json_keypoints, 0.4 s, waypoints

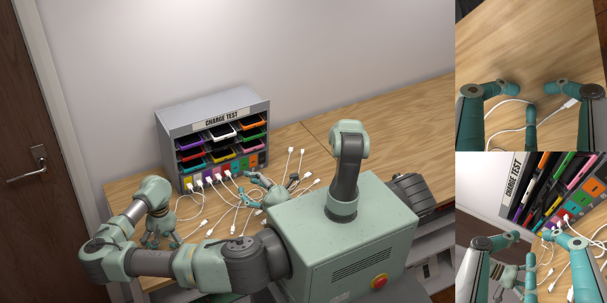R 453 6 157, 94 35 0, 0 1 -100, 44, tips 0 -30 147, 26 15 147, -26 15 147. L 467 291 4, 0 0 -100, -3 100 0, 40, tips 0 30 134, 24 -14 132, -23 -14 132. Base. Camera -544 495 1253, 69 -30 -66, -42 -91 -3
{"right": {"points": [340.6, -36.1, 156.5, 452.8, 6.0, 188.8, 452.9, 6.5, 125.1], "thumb": [0.0, -30.0, 146.8], "index": [25.8, 14.7, 146.6], "middle": [-26.0, 14.6, 146.7]}, "left": {"points": [467.3, 290.5, 123.9, 466.1, 320.8, 3.9, 468.0, 260.4, 3.9], "thumb": [0.0, 30.1, 133.8], "index": [23.8, -13.7, 132.1], "middle": [-23.5, -13.5, 132.5]}, "base": [0.0, 0.0, 0.000]}

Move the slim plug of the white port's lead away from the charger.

{"right": {"points": [345.9, -17.6, 171.6, 465.0, -0.9, 202.8, 464.5, -0.9, 138.5], "thumb": [0.0, -30.4, 146.8], "index": [26.2, 14.8, 147.1], "middle": [-26.5, 15.1, 147.2]}, "left": {"points": [468.8, 281.6, 159.0, 469.1, 315.4, 39.0, 468.0, 247.5, 39.1], "thumb": [0.0, 32.1, 133.6], "index": [27.2, -15.7, 132.5], "middle": [-28.0, -16.2, 132.4]}}
